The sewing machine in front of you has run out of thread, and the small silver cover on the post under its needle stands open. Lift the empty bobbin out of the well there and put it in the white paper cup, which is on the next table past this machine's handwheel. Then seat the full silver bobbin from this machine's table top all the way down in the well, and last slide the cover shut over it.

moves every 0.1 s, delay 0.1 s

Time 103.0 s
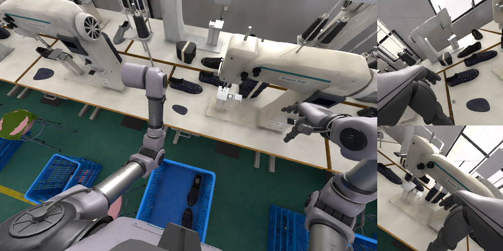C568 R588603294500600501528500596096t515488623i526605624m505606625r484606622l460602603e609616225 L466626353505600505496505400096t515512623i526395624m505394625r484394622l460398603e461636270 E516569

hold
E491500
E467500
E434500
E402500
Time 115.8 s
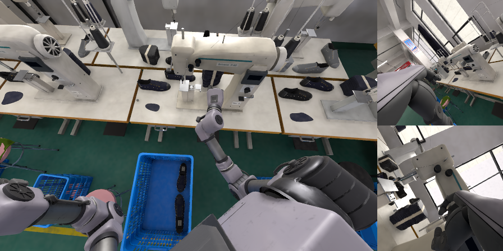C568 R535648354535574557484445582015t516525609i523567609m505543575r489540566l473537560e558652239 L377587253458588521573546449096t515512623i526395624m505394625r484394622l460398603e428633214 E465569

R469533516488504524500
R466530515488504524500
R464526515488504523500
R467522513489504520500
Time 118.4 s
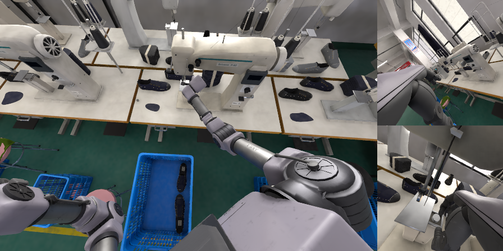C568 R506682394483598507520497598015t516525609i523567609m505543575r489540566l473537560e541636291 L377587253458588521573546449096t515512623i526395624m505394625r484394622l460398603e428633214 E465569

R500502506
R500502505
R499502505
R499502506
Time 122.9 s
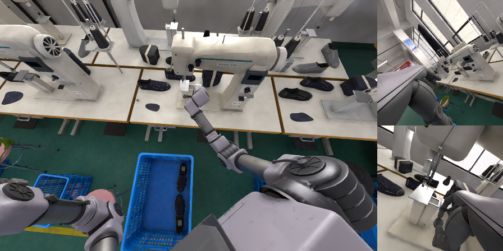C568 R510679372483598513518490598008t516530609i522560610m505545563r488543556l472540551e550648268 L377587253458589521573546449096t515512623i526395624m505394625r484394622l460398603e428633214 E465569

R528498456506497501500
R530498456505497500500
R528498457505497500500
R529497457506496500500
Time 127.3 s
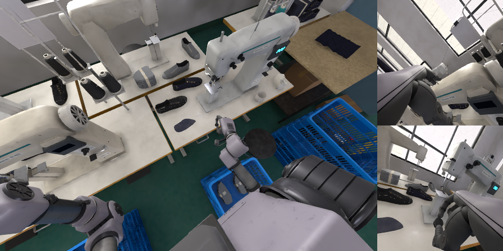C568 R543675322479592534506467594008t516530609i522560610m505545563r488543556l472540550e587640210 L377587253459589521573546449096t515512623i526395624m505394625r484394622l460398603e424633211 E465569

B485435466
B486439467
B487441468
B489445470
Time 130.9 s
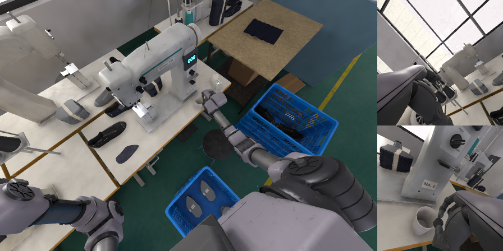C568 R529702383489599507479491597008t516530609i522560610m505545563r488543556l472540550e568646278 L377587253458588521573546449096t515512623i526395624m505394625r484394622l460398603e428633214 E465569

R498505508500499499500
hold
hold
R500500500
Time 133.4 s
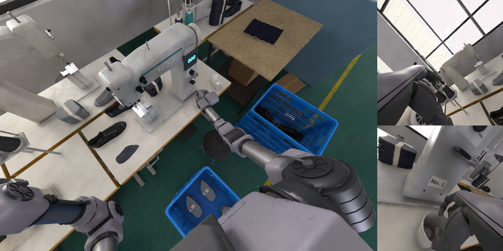C568 R522712389490599506478492597015t515525608i523567610m505544568r488541560l473538555e554640289 L377587253458588521573546449096t515512623i526395624m505394625r484394622l460398603e428633214 E465569

R500499500m500499504r500499504l500500502
R502493499
R505486496m500500501
R511479489
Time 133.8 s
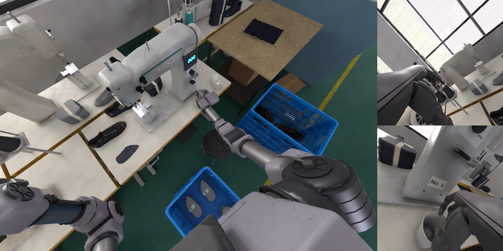C568 R522711389490599506478492597015t515525608i523567610m505543574r489540566l473538559e555641288 L377587253458588521573546449096t515512623i526395624m505394625r484394622l460398603e428633214 E465569

R517473481
R520472471501501501500
R519474464502503502500
R515479458503504503500
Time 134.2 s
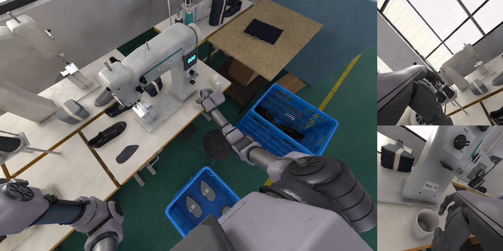C568 R528700381490599507478490597016t515525608i523567610m505543574r489540566l473538559e568646278 L377587253458588521573546449096t515512623i526395624m505394625r484394622l460398603e428633214 E465569

R512481454505505504500
R511483453505506504500
R511483452505506504500
R510484454505505504500
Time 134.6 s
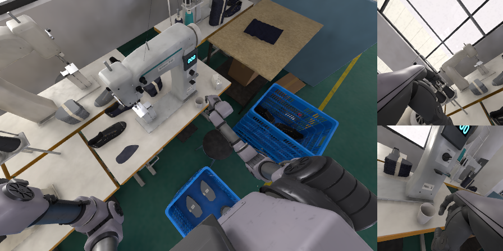C568 R534691362486598515487483598016t515525608i523567610m505543574r489540566l473538559e582649258 L377587253459589521573546449096t515512623i526395624m505394625r484394622l460398603e428633214 E465569

R511484453505506505500
R511484454505506505500
R511483452506506504500
R510484454506505504500
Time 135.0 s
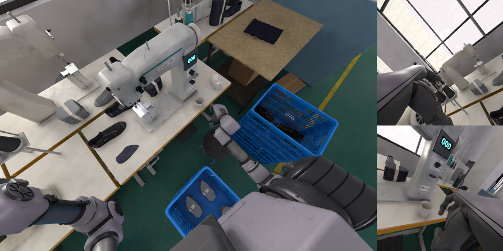C568 R539683342481595524496475597016t515525608i523567610m505543574r489540566l473538559e590648236 L377587253458588521573546449096t515512623i526395624m505394625r484394622l460398603e428633214 E465569

R509486457505505504500
R507489468503504503500
R505493479502502502500
R502497491501501501500
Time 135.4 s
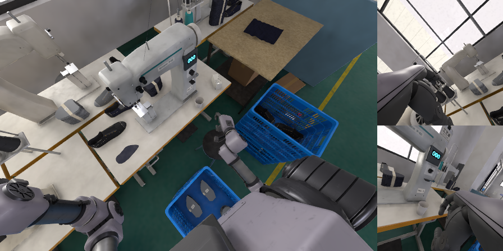C568 R543676324479592532505468595016t515525609i523567610m505543574r489540566l473538559e592642214 L377587253458588521573546449096t515512623i526395624m505394625r484394622l460398603e428633214 E465569

hold
hold
hold
hold
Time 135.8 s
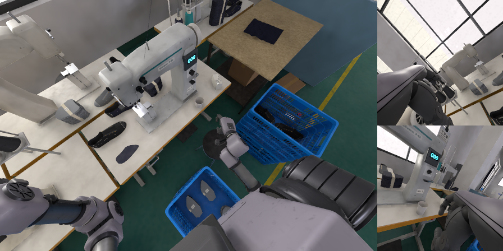C568 R543676322478592533506467594016t515525609i523567610m505543574r489540566l473538559e592640211 L377587253458588521573546449096t515512623i526395624m505394625r484394622l460398603e428633214 E465569

B501503504
B504508511
B507514519
B509519527
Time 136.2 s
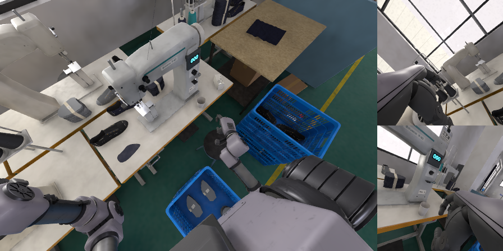C568 R543676322478592533506467594016t515525608i523567610m505543574r489540566l473538559e592640211 L377587253458588521573546449096t515512623i526395624m505394625r484394622l460398603e429633215 E465569

B511524535
B513529542
B516534549
B518539555
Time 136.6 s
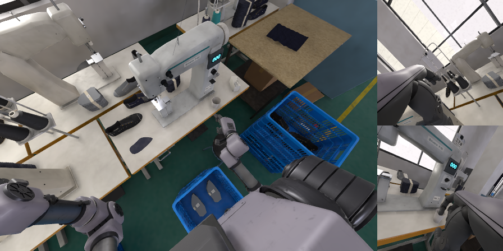C568 R543676322478592533506467594016t515525609i523567610m505543574r489540566l473538559e594640210 L377587253458588521573546449096t515512623i526395624m505394625r484394622l460398603e430633216 E465569

B519544561
B520548566
B521550570
B522552575
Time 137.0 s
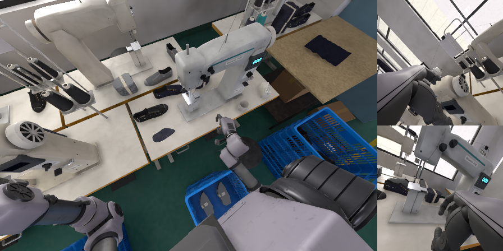C568 R543676322478592533506467594016t515525609i523567610m505543574r489540566l473538559e595640210 L377587253458588521573546449096t515512623i526395624m505394625r484394622l460398603e431633217 E465569

B523555579
B523556579
B524559582
B524559581
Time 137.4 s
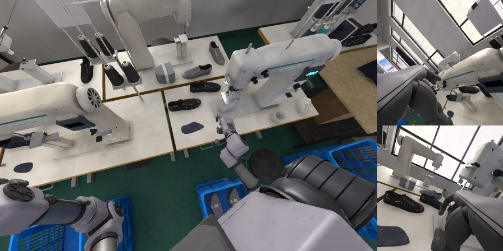C568 R543676322479592533506467594016t515525609i523567610m505543574r489540566l473538559e595640210 L377587253459588521573546449096t515512623i526395624m505394625r484394622l460398603e431633217 E465569

B524558581
B524557581
B523556579
B523556579
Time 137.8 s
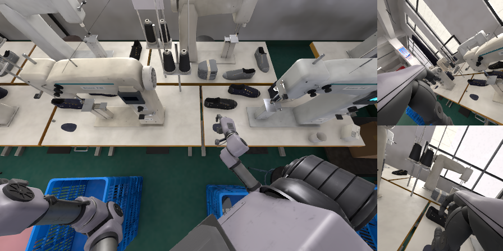C568 R543676322479592533506467594016t515525609i523567610m505543574r489540566l473538559e595640210 L377587253459588521573546449096t515512623i526395624m505394625r484394622l460398603e431633217 E465569

B523554576
B522552573
B520547566
B518543561
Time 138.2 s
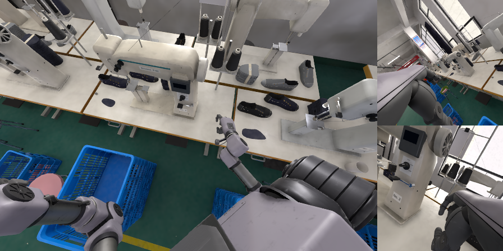C568 R543676322478592533506467594016t515525609i523567610m505543574r489540566l473538559e594640210 L376587253458588521573546449096t515512623i526395624m505394625r484394622l460398603e431633216 E465569

B517539556
B516535549
B514531544
B512525537
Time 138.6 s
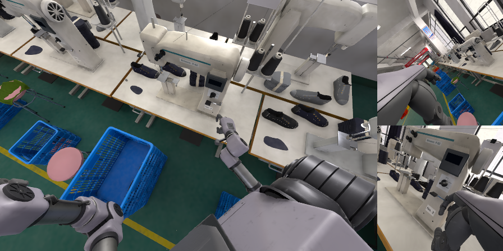C568 R543676322479592533506467594016t515525609i523567610m505543574r489540566l473538559e593640210 L377587253458588521573546449096t515512623i526395624m505394625r484394622l460398603e430633215 E465569

B509520529
B507515521
B505509514
hold
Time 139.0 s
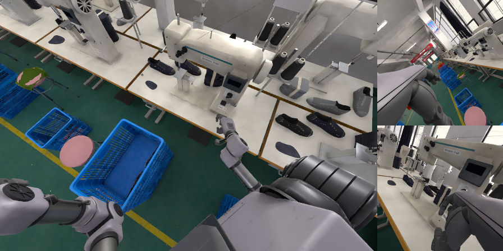C568 R543676322478592533506467594016t515525609i523567610m505543574r489540566l473538559e592640211 L377587253458588521573546449096t515512623i526395624m505394625r484394622l460398603e428633215 E465569

B504501502
B510501504
B518502508
B527503512
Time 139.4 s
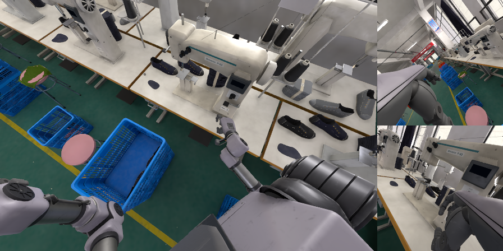C568 R543676322478592533506467594016t515525609i523567610m505543574r489540566l473538559e592640211 L377587253458588521573546449096t515512623i526395624m505394625r484394622l460398603e428633214 E465569

B534503516
B540504519
B546505521
B553506524
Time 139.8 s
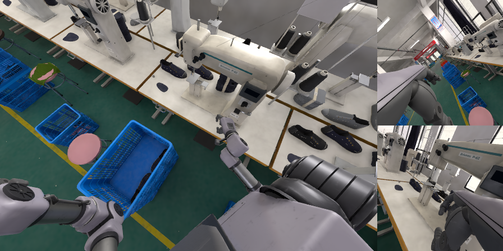C568 R543676322478592533506467594016t515525609i523567610m505543574r489540566l473538559e593640209 L377587253458588521573546449096t515512623i526395624m505394625r484394622l460398603e429633213 E465569

B558506526
B561506528
B565507530
B568508531
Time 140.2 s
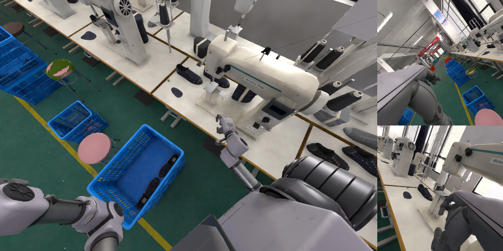C568 R543676322478592533506467594016t515525609i523567610m505543574r489540566l473538559e594640208 L377587253458588521573546449096t515512623i526395624m505394625r484394622l460398603e430633212 E465569

B570508532
B571508533
B569507532
B569507531
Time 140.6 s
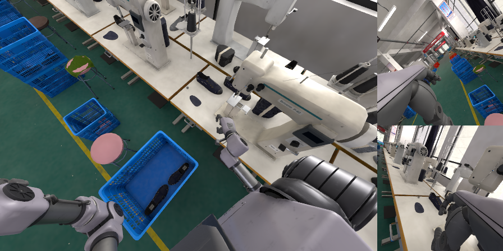C568 R543676322478592533506467594016t515525609i523567610m505543574r489540566l473538559e594640207 L377587253458588521573546449096t515512623i526395624m505394625r484394622l460398603e430633212 E465569

B567507530
B565507530
B561507529
B556506526
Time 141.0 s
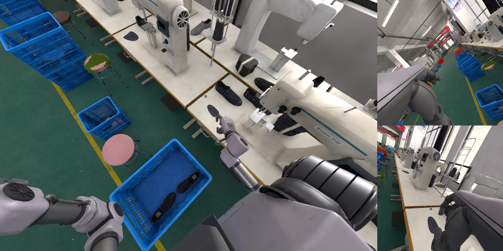C568 R543676322478592533506467594016t515525609i523567610m505543574r489540566l473538559e594640208 L376587253458588521573546449096t515512623i526395624m505394625r484394622l460398603e430633212 E465569

B552506523
B546505521
B539504518
B532503515
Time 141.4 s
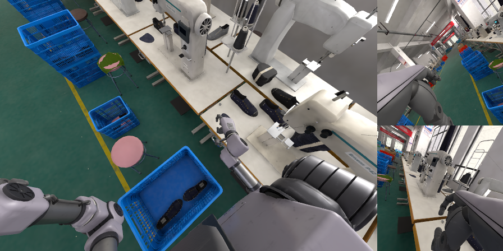C568 R543676322478592533506467594016t515525609i523567610m505543574r489540566l473538559e593640209 L376587253458588521573546449096t515512623i526395624m505394625r484394622l460398603e429633213 E465569

B525502511
B517501508
B509501504
hold
